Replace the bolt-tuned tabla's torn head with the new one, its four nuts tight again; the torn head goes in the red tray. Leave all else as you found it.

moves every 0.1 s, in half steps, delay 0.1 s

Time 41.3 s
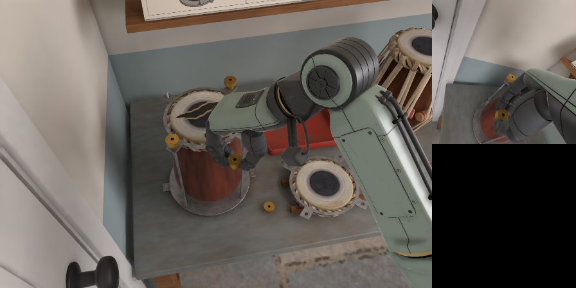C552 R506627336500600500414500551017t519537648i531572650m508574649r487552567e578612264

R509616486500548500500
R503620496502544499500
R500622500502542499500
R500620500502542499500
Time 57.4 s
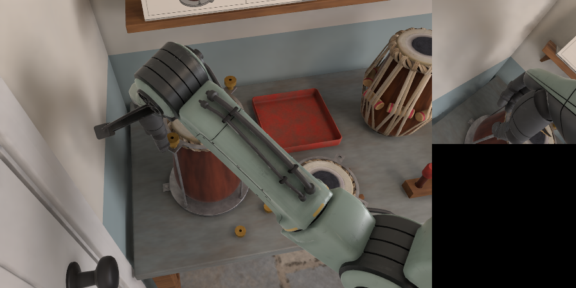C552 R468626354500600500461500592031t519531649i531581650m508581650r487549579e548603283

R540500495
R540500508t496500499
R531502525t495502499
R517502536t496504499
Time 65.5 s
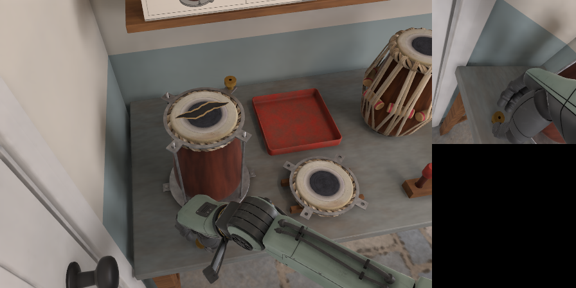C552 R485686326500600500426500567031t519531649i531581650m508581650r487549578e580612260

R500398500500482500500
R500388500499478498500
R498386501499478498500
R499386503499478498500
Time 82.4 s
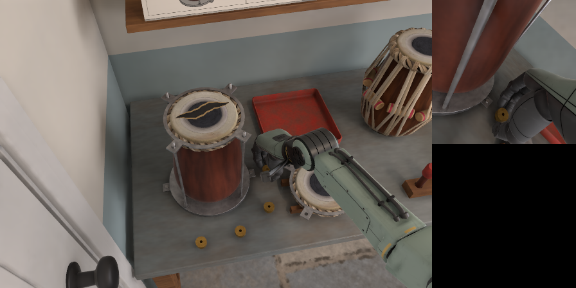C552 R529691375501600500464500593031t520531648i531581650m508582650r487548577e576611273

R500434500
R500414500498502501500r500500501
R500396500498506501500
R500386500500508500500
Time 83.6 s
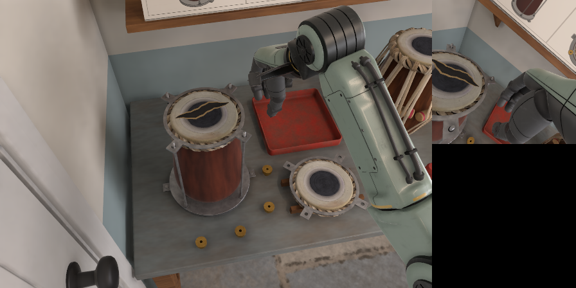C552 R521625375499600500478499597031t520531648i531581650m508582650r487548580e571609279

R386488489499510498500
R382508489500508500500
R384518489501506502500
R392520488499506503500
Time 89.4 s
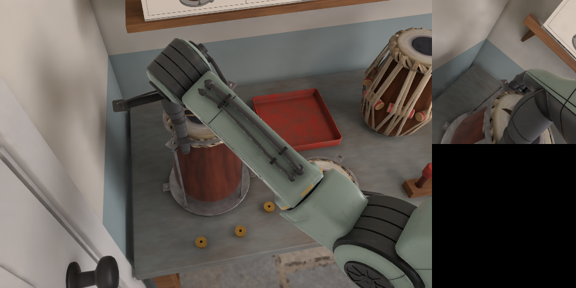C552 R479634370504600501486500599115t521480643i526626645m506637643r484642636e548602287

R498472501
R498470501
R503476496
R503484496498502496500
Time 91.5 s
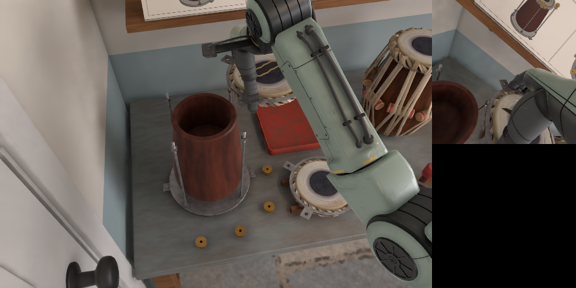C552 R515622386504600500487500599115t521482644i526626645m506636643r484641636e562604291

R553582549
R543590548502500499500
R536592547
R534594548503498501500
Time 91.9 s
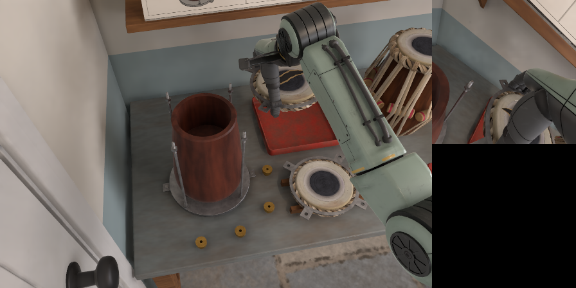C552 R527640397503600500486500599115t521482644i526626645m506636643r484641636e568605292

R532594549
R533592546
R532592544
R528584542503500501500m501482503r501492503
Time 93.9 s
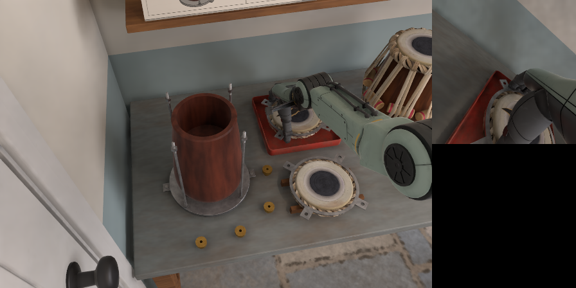C552 R543692419501600501485499599115t521482644i526626646m507636643r485641636e569594315

hold
hold
R500498500
hold
R500500500500500500500t503537506i500482503m500486502r500494502
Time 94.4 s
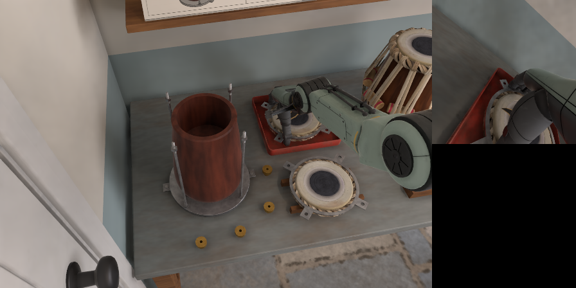C552 R543694419501600501485499599115t521482644i526626646m507636643r485641636e568592317

Rt498511503i500494501m500495501r500498501
Rt499500500i500501500m500501500r500501500
Rt498499500r500501499
Rt499501500i500501500m500501499r500501499
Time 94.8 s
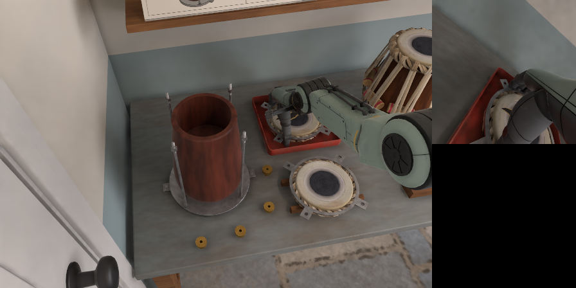C552 R543694419501600501485499599115t522479643i526627645m507637643r485642636e568592317

Rt498501500i500500499r500501499
Rt499500499i500502498m500502497r500503497
Rt500494495i501509493m499506494r500506494
Rt497490493i502516490m499509492r499506493
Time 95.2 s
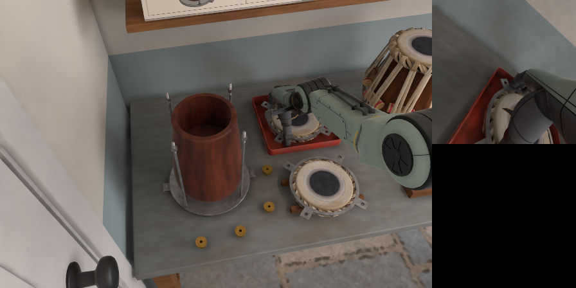C552 R543694419501600501485499599115t521477642i526630643m507640641r485645633e568592317

Rt497489492i502516491m498508493r499505495
Rt498493496i501508497m499502499r499502499
Rt502498499i500501501r500499502
Rm500498502r500497503
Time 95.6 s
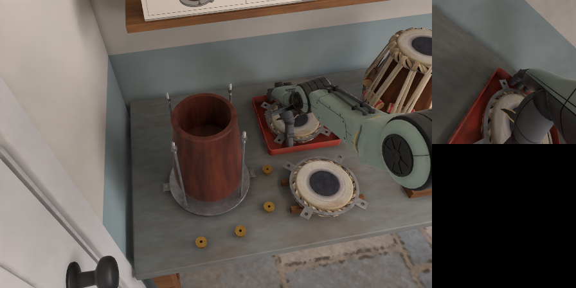C552 R543694419501600501485499599115t518465634i527647634m505648635r484651627e568592317

Rt501501501r500497503
R500498500r500497502
R500486500r500498502
R500472500
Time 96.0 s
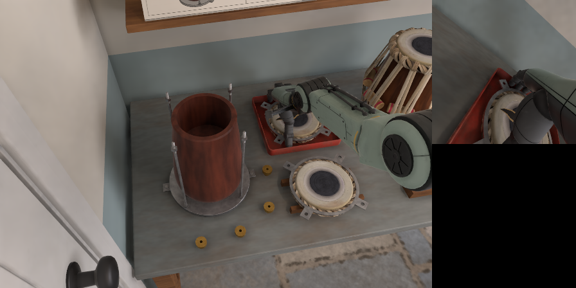C552 R543693419501600501485499599115t520466636i527645636m505646636r484647631e568592317

R502460495
R502452486
R506466459
R508484433
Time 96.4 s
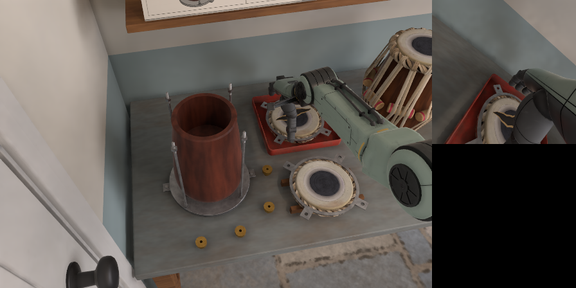C552 R543684416501600502485498599115t520466636i527645636m505646636r484646632e570598309

R512496415498502501500
R514496402
R515500391496502502500
R514500384
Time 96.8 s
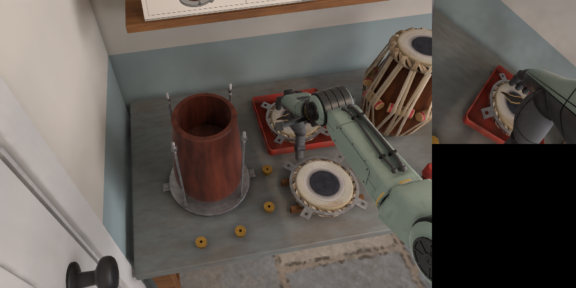C552 R546683397500600502486499599115t520466636i527645636m505646636r484646632e575607288

R515500382
R517500385499500503500
R514500393497502504500
R511502413
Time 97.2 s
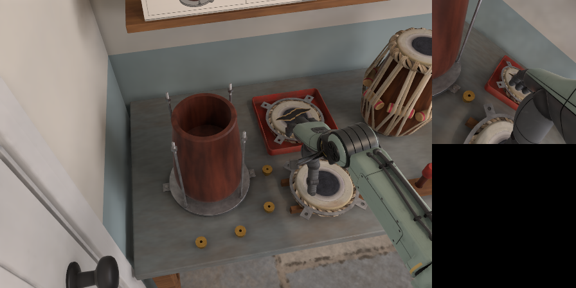C552 R549682371499600501487498599115t520466636i527645636m505646636r484646632e581612262

R508502437
R504502469
R503502492
hold
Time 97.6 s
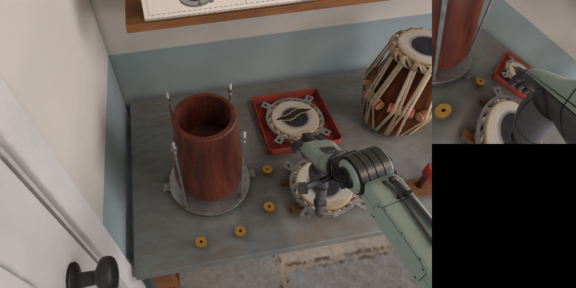C552 R551682360498600501488499599115t520466636i527645636m505646636r484646632e585611249

hold
R500512500t500497497i500503497m500502498r500503497
R501526497t500495495i500506494m500506495r500506494
R501532497t500491491i500509491m500509492r500509491
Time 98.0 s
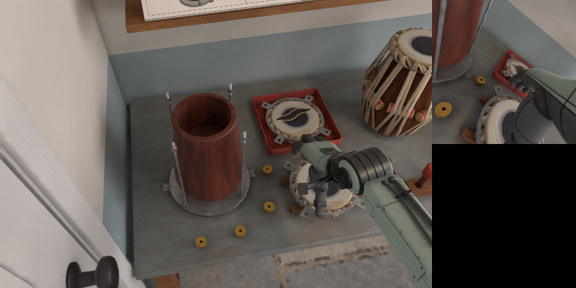C552 R551684360498600500488500599115t519464634i527647634m505647635r484648630e585611249

R500534500t500493493i500508493m500507493
R500528500r500504496
R500520500
R500512500
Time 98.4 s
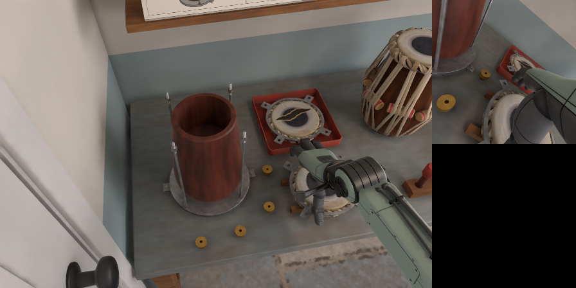C552 R551691360498600500488500599115t519457626i527655626m505655627r484656622e585611251

hold
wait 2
Rt500504503i500496504m500497504r500497504
Rt500507506i500492507m500493507r500493507
Rt500510509i500489509m500490509r500490509
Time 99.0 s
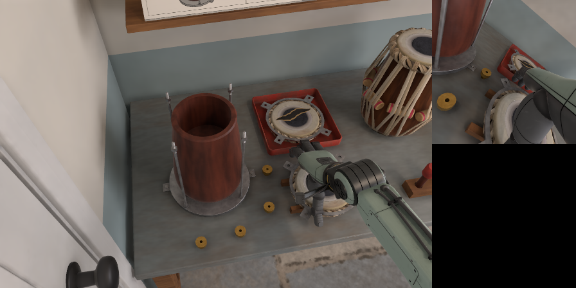C552 R551692360498600500488500599115t519457626i527655627m505655628r484656623e584611251

Rt500511509i500489509m500489509r500489509
Rt500512509i500489509m500489509r500489509
Rt500507506i500489508m500489508r500501500
Rt500498499i500490507m500489507
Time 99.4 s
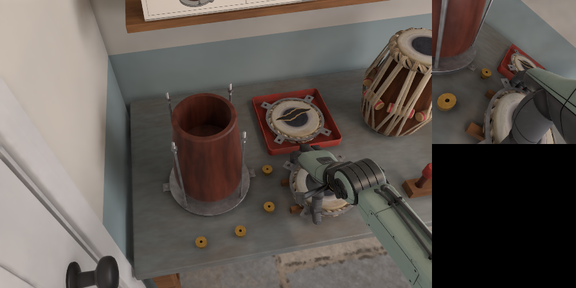C552 R551691360498600500488500599115t519466635i527641638m505642639r484646633e584611251

Rt500511505i500493502m500496500r500494502
Rt501532512i499484503m500491500r500493503
Rt503551515i499476503m500488499r500492503
Rm500486501r500493503
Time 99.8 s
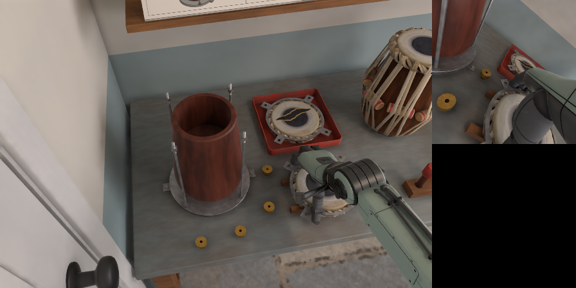C552 R551691360498600500488500599115t520470638i527630644m505638642r484643634e584611251

Rt501548510i501478505m500480504r500492503
R499500503t499545507i501477505m500479504r500491504
R499496503r501491504
R501492502500500500500t498542506
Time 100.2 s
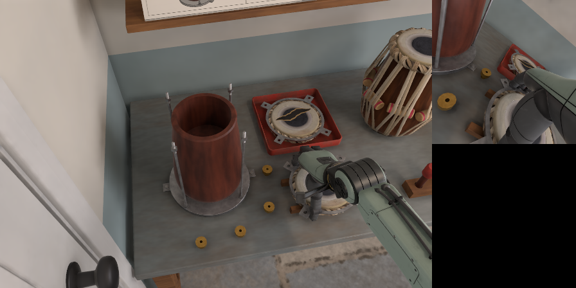C552 R551691360498600499488500599115t522482644i526627644m505637642r484642634e584611251

R500490500
R498484501t497541506i501477504r501491504
R500474500
R499462503
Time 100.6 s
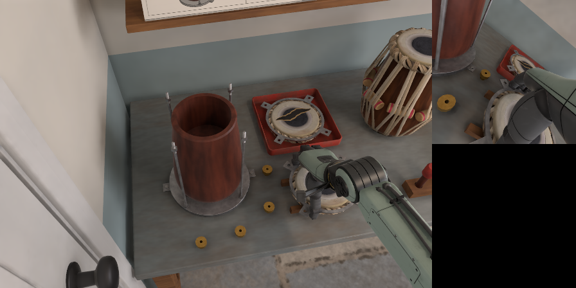C552 R551690360498600499488500599115t522482644i526626645m506636643r484641635e585611250

R497450504t497541506i501478504r501490504
R492436506
R485420515
R478408523t496541506r500489504
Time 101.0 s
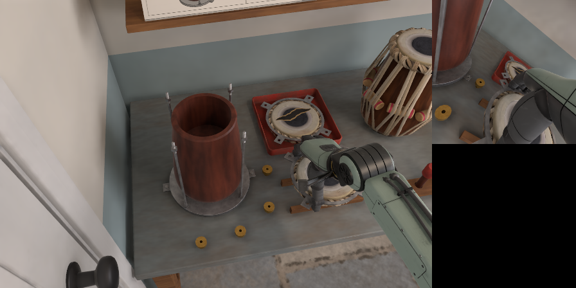C552 R550679360498600500488500599115t521481643i527625645m506636643r484641636e585611249

R473402526
R471402526501498497500
R471402526t496540507i501479504m499481503
R468402526
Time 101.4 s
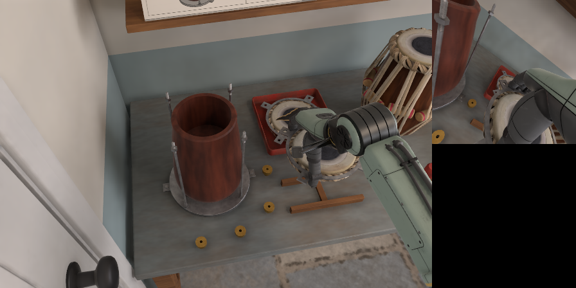C552 R545658366499600500487499599115t520481643i527624646m506635643r484640636e583612256

R464402526
R452408525
R439416521t496540506r501489504
R426430514499498498500
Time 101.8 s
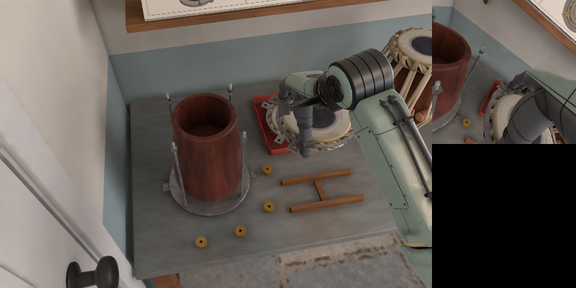C552 R537637371499600501487499599115t519480643i527624646m505635644r484640636e578611268

R414444509
R405460504t496537507i502482503m499485502r500491504
R398474499502498499500t495529506i502487503m499487502r500492503
R396486495t495521505i502491502m499490501r500493503
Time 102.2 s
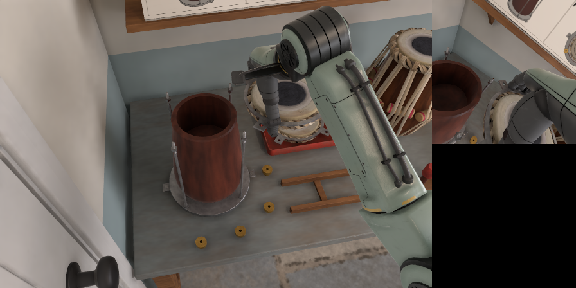C552 R518625373500600500487500599115t519479643i527623646m505634644r484639636e568608280

R397494493t495513503i502496501m499492501
R399498492t497507502i502500501m499495501r500494503
R401498493t498508502m499492501r500492503
R415498492502498499500t499526506i502487503m499486502r500489504
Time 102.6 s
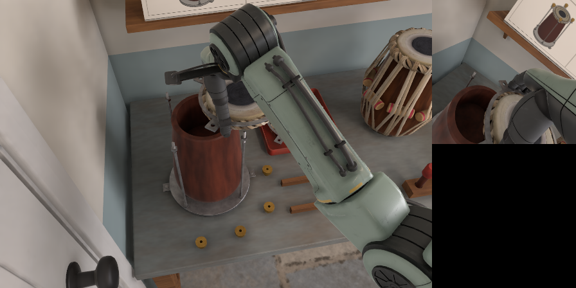C552 R495623372500600501486499599115t518478642i527625646m505635644r484641636e556605286

R431502493t499537507i502478503m499482502r500487505
R457510495t498538507
R481518499t498547505i501473505m499476504r500487505
R496516500t497540506i501479505m499481504r500490504
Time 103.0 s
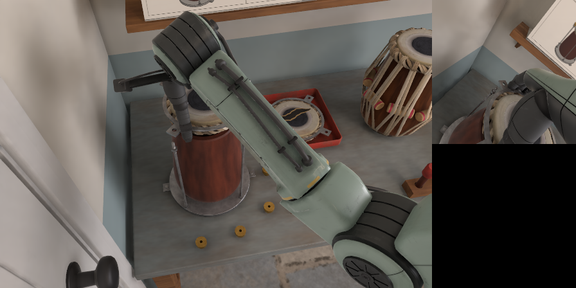C552 R480624370501600501485499599115t520478642i527623646m506634644r484639637e548601288

R502508499t496532506i502484505m499484504r500491504
Rt496523505i502488503m499486503
Rt496516503i502491502m499488502r500492503
Rt497510503i503495502m498491502
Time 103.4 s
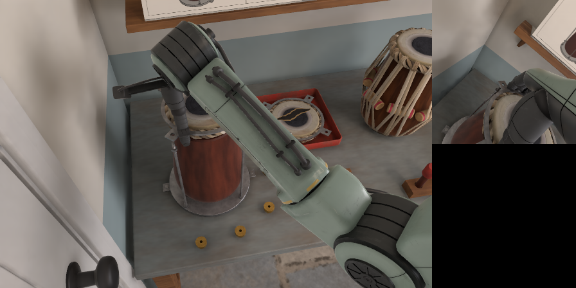C552 R479627370500600501485499599115t520479642i527624648m506634646r484639638e548601288

R501502502501502502500t497504501i503499501m498493502r500494502
R501508502505506506500t497503500i502500501m499491502
R503512501505506506500t496511502i501493502m499489502r500493503
R502510499t496514503i501491502
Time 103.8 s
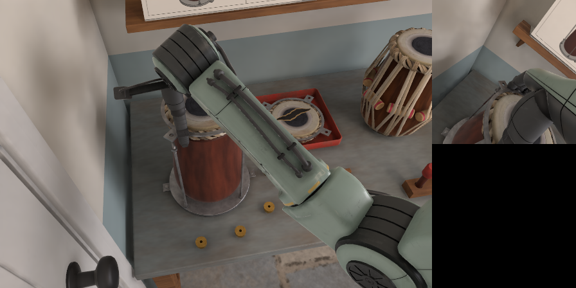C552 R479628371498600503487497599115t521477642i527627647m505635646r484639638e549602287

R500508500m499489502
R498508501t495516504i502491502m499487502r500491503
R500506500t495520505i502489503m499486502r500490503
R502504499t495522505i502488503
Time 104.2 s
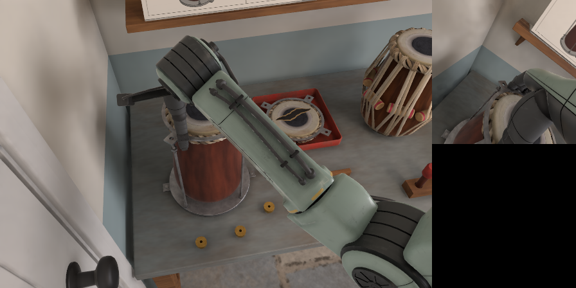C552 R479631371497600504488495599115t521478642i527625647m505634646r484639638e550603286

Rt495523505i502488503m499485502
R501502497
Rt495521505i503488503
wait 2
R501504497t496510503i501494502m500493502r500495502
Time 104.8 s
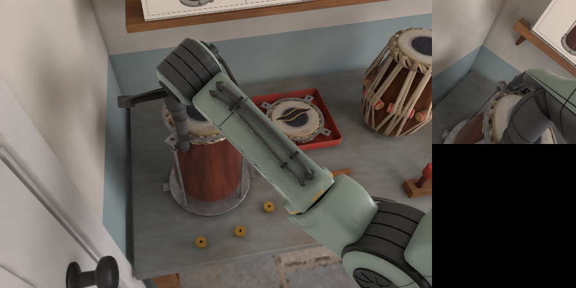C552 R479631371497600505488495599115t520478643i527625647m505634646r484639638e551603286

Rt500501500i499500500m500500501r499500500
R501506497t500500499i500501500m500501500r500501500
R500510500t500500499i500500499m500500499r500500499
R500510500t499499500i501499500m500500499r500500499
R502510499t498499500i501500500m499500499r500500499
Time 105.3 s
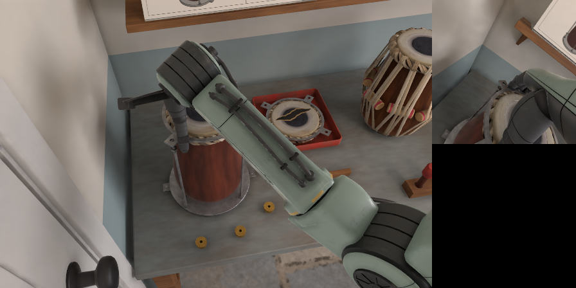C552 R479632371497600505488495599115t521477641i526628646m506637646r484642637e551603286

Rt500496497i501504497m499503496r499503497
Rt505491494i501512491m499508491r499506494
R500492500t499488490i501519486m499511488r499509491
R500482500t497488488i501518487m500511489r500510490
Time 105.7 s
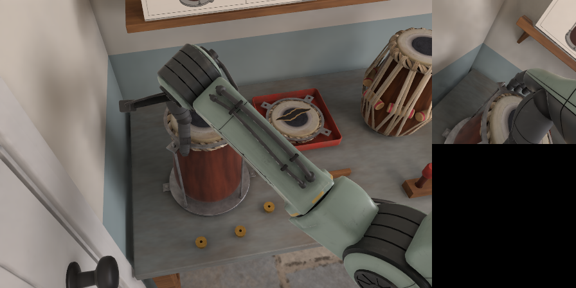C552 R479633371497600504488496599115t523470638i527636640m505643639r484647631e551603285

R500472500t496492491i500512492m500508493r500508492
R500464500t499498497m500504498r500503497
R500458500m500501500r500500501
R500458500500500500500t501500500r500498503
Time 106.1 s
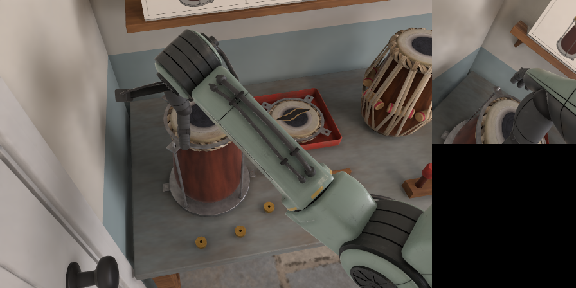C552 R479627371497600504488495599115t519460628i527652630m505653630r484656623e550603286

R500474500r500497503
R500492500
hold
hold
hold
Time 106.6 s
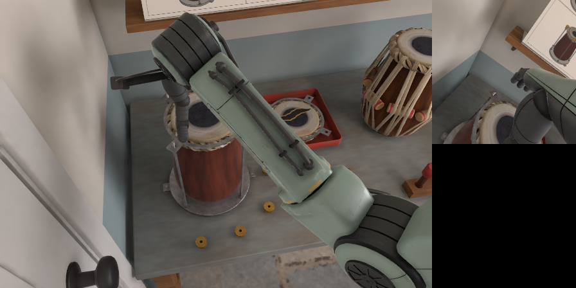C552 R479622371497600504488495599115t519460628i527652630m505653630r484653626e548602288

Rt500502503i501497504m501498501r500498501
Rt501509510i502489511m501492507r499477509
Rt502517515i503480516m502483514r500423500
Rt503521514i502479514m502480516r502407471
Rt500518509i501483509m502481512r503429445
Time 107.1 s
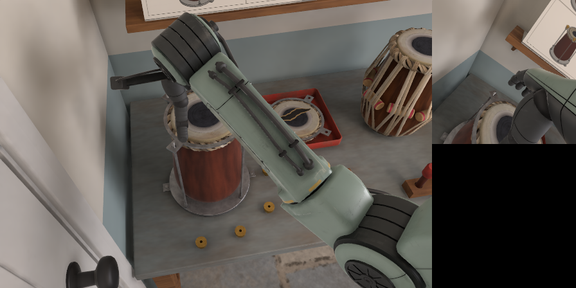C552 R479622371497600504488495599115t520469638i529642640m506645638r483620636e548602288

Rt498511504r503471455
Rt498505502
Rr501499494
hold
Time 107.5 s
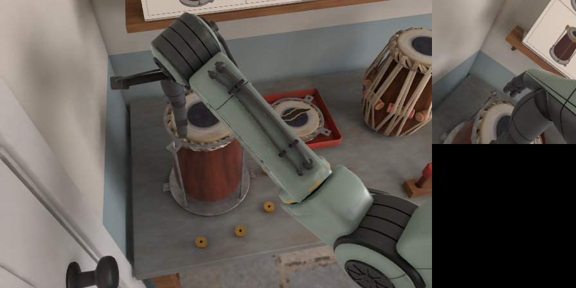C552 R479622371497600504489495599115t520487647i530625649m508626649r486549582e548602288

Rr500500499
R502498499t500502500i500495501m500498500
R507486501t500505501i500492501m500494500
R520476503t500508501i500490500m500491500
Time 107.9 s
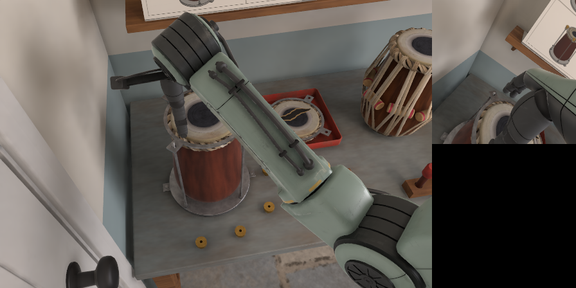C552 R479622370497600504488495599115t520489648i530622650m508625650r487549580e548602288

R547482505500498500500t500509501i500490500m500490500
R573494505499496498500t500510500i500490500m500489500
R596498506497494499500t500510500i500490500m500489500
R610500508497492499500t500511500i500489500m500489500
